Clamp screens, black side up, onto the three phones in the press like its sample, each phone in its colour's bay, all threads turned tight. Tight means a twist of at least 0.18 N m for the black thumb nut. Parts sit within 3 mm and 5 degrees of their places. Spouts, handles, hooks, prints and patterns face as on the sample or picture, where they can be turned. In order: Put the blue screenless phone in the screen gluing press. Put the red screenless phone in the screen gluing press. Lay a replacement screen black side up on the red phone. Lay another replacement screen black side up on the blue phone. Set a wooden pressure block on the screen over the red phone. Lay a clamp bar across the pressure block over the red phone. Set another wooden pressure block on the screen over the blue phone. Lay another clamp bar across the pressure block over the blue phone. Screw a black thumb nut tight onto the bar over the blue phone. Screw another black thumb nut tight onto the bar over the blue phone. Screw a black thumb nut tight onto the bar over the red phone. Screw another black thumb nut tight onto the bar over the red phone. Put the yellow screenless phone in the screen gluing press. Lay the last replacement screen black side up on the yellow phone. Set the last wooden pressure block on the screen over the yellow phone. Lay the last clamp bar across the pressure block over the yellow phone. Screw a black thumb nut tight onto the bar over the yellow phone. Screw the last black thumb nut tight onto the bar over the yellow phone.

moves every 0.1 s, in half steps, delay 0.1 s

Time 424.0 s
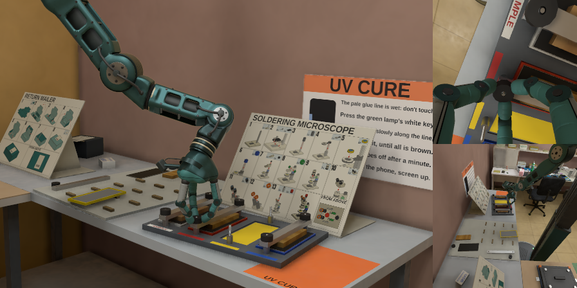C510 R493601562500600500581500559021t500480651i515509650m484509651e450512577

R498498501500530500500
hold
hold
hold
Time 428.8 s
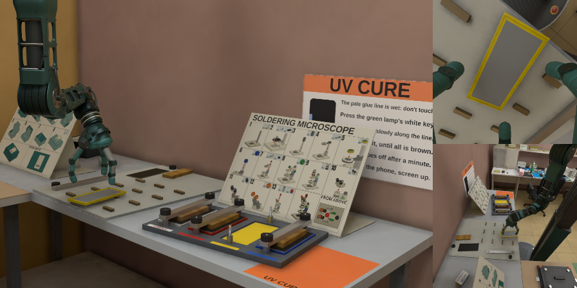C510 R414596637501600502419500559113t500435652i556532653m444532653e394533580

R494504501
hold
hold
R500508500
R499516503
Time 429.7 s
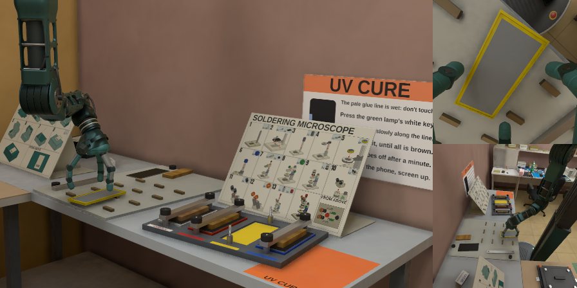C510 R412602638500600500417500556113t500435652i556532653m444532653e394533583

R500532500
R500520500
R500510500
hold
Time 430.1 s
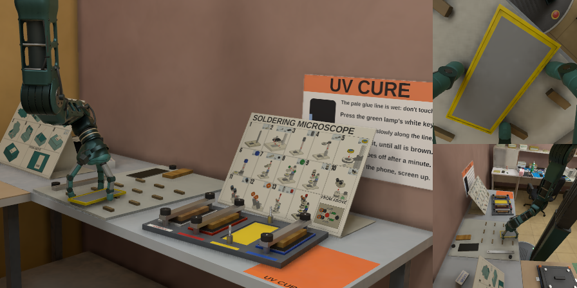C510 R412609638500600500417500556113t500435652i556532653m444532653e394533584

hold
Rt500506500i498499500m502499500
Rt500512500i493496500m507496500
Rt500514500i490494500m510494500
Rt500497500i490494500m510494500
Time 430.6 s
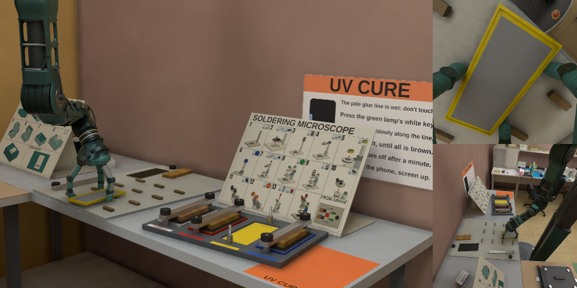C510 R412609638500600500417500556104t500442653i553531653m447531653e394533584

Rt500498500i497498500m503498500
Rt500506500i492496500m507496500
Rt500516500i490493500m510494500
Rt500516499i489492499m511492499
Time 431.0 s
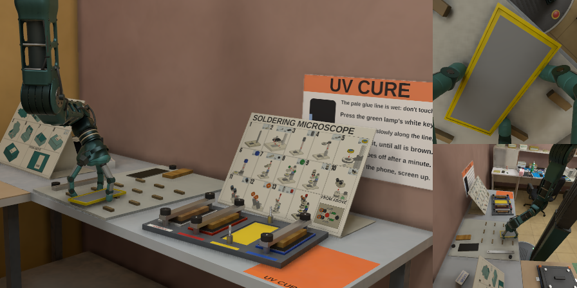C510 R412609638500600500417500556099t500439653i548528653m452528653e394533584

Rt500520498i485490498m515490498
Ri486490498m514490498
Rt500518499i487489498m513490498
Ri488489498m511490498
Ri489489499m511489499
R500498500i484491498m516491498
R500488500
R500476500
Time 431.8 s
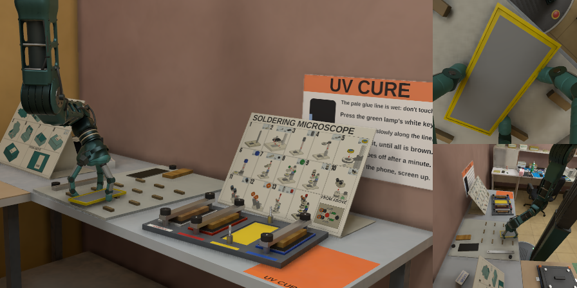C510 R412609638500600500417500556092t500440652i544526653m456525652e394533584

R504458498
R509442496i487492498m513492498
R524426489
R543420483
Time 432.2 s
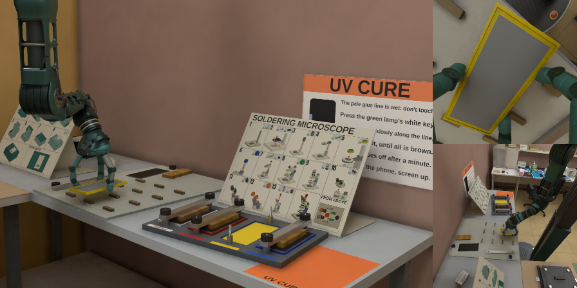C510 R415597637500600500417499556091t500439652i543525653m457525653e394533581

R572428469
R595444459499502498500i488491498m512492498
R613464453i488491498m512491498
R620480454i488491498m512491498
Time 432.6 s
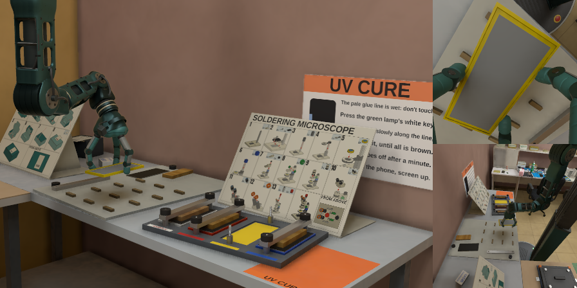C510 R429586630499600500417499556091t500439652i543525653m457525653e393532578

R622490455i488491498m512491498
R623496457i488491498m512491498
R624498454i488490498m511491498
R623496452i488490498m511491498
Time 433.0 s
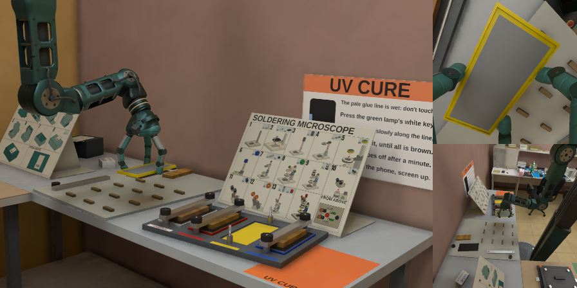C510 R458584620499600500417499556091t500439652i543525653m457525653e396533584

R620494450i488490498m511490498
R618494446i489490498m511490498
R615492439i489490498m511490498
R613490435i489489498m511490498
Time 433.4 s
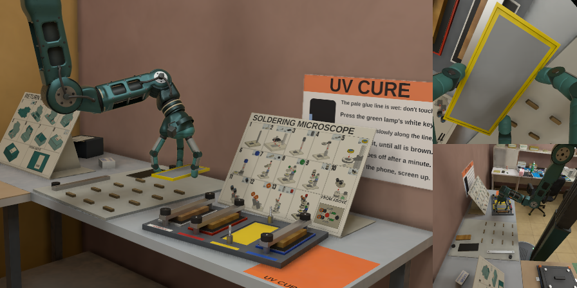C510 R482583608499600500417499556091t500439652i543525653m457525653e408531589

R611490430i489489498m511490498
R606488425i489489498m511489498
R601484418i489489498m511489498
R595482415i489489498m511489498
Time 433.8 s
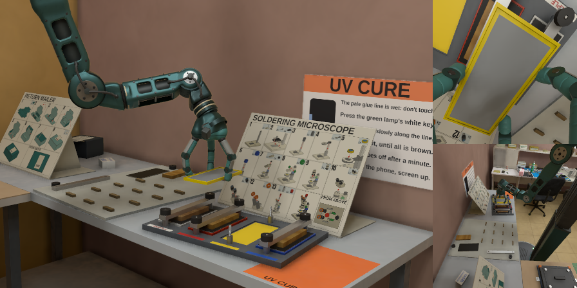C510 R501581594499600500417499556091t500439652i543525653m457525653e421528590

R583480418i489489498m510489498
R571478424i489488498m510489498
R556478435i490488498m510489498
R542480448i490488498m510489498
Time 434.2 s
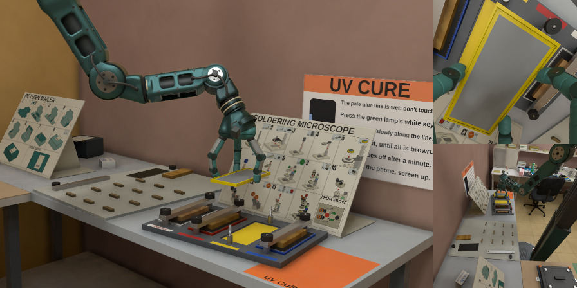C510 R519576576499600500417499556091t500439652i543525653m457525653e438520584

R527482463i490488498m510489498
R518484476i490488498m510489498
R508492488i490488498m510489498
Ri490488498m510488498
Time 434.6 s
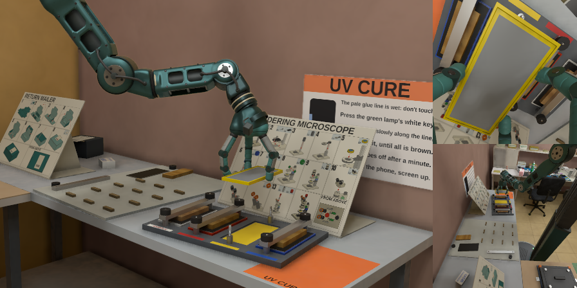C510 R523574570500600500417500556091t500439652i543525653m457525653e442518582

Ri490488498m509488498
Ri490488498m509488498
Ri491488498m509488498
R498508501i491488498m509488498e501510502
R500524500i491488498m509488498e501524502
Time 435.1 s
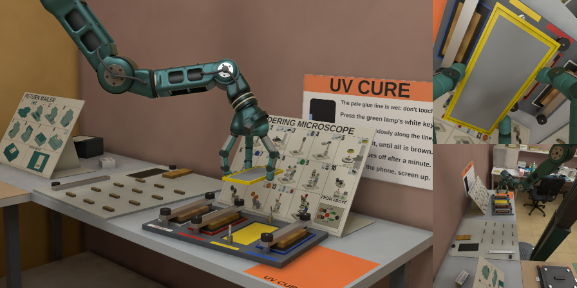C510 R523574570500600500417500556091t500439652i543525653m457525653e442518581

R500540500i491488498m509488498e500538500
R500550500i491488498m509488498e500542500
R500550500i491488498m508488498e500542500
R500544500i491488498m508488498e500542500
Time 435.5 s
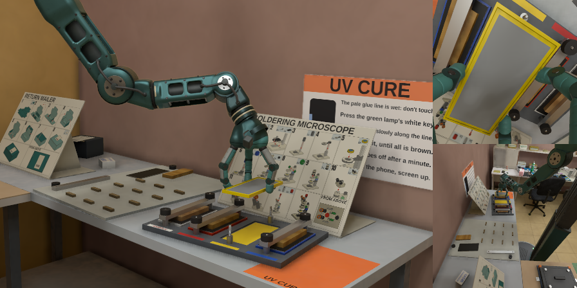C510 R523584570500600500417500556091t500439652i543525653m457525652e442526581

R500540500i492488498m508488498e501542502
R498536501i492488498m508488498e500542500
R498534501i492487498m508488498e500542500
R500522500i492487498m508488498e501538502
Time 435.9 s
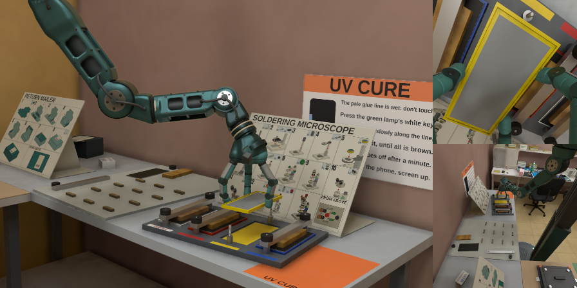C510 R523591570500600500417500556091t500439652i543525653m457525652e442533581

Ri492487498m508488498
Ri492487498m508488498
Ri492487498m507488498
R498500501i492487498m507488498
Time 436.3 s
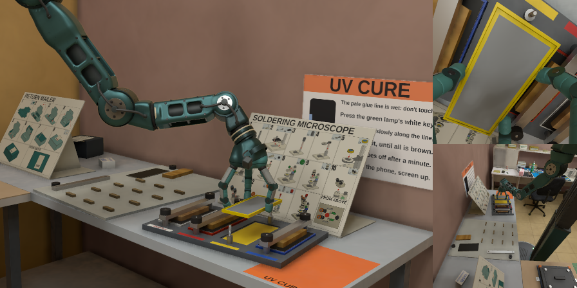C510 R523593570500600500417500556091t500439652i543525653m457525652e442538581

Ri493487498m507488498
R499504503i493487498m507488499
R495510504i493487498m507487499
R494522505i493487498m507487499
R495536504498502501500i493487498m507487498
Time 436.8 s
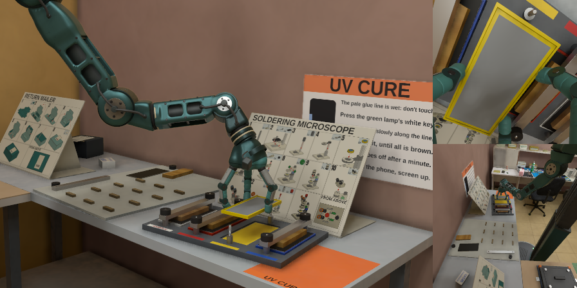C510 R522595571500600500417500556091t500439652i543525652m457525652e442538582

R496548502i493487498m507487498
R498550501500500500500i493487498m507487498
R500546500i493487499m507487499
R500534500i493487499m507487499
